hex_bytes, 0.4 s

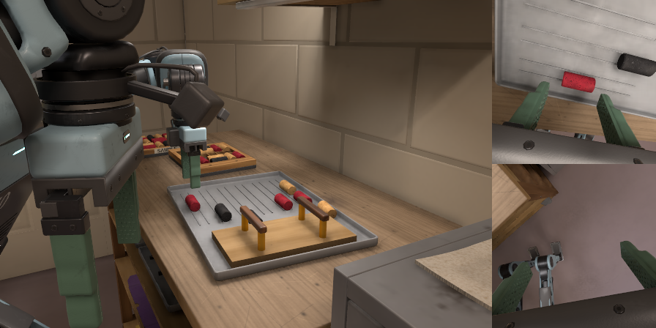R -115 177 298, 0 100 0, 3 0 -100, 110. L -126 295 854, -1 100 0, 37 0 -93, 60. Base. Camera 369, -1 30 95, 100 2 0

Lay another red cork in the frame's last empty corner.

8008008008008008000007ED85682F7F181481573C800800800
